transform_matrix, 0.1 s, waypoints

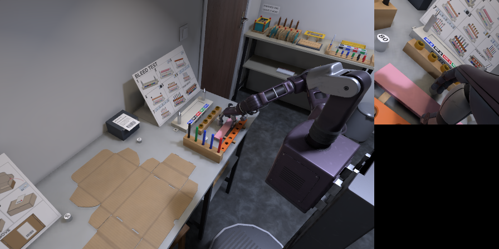R 476 -170 45, 3 0 -100, 96 27 3, 43, tips 12 11 105, 21 66 106, 6 67 106, -8 34 56, -17 32 50. Base. Camera -30 564 843, 54 -49 -69, -65 -76 3
matrix: -0.272 0.962 0.027 0.476 0.962 0.272 0.004 -0.170 -0.003 0.027 -1.000 0.045; gripper: 0.043; thumb: 0.012 0.011 0.105; index: 0.021 0.066 0.106; middle: 0.006 0.067 0.106; ring: -0.008 0.034 0.056; little: -0.017 0.032 0.050
base: 0.000 0.000 0.000

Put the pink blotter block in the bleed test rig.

matrix: -0.270 0.963 -0.004 0.474 0.963 0.270 0.008 -0.163 0.008 -0.002 -1.000 0.053; gripper: 0.045; thumb: 0.012 0.010 0.105; index: 0.020 0.067 0.106; middle: 0.006 0.066 0.107; ring: -0.009 0.034 0.056; little: -0.018 0.032 0.050
